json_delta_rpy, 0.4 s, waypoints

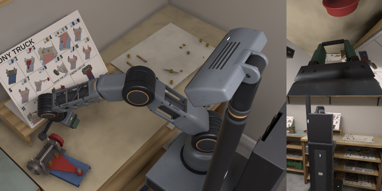R 532 229 125, 8 -39 -92, 98 21 0, 54. Base. Camera -185 659 1186, 41 -51 -76, -78 -63 0

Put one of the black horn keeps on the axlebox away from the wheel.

{"arm": {"position": {"x": 12.0, "y": 71.2, "z": -8.0}, "rotation": {"roll": 0.2, "pitch": -0.1, "yaw": 0.2}, "grip": 0.52}, "base": {"forward": 0.2, "left": 0.0, "turn_left": 0.0}}
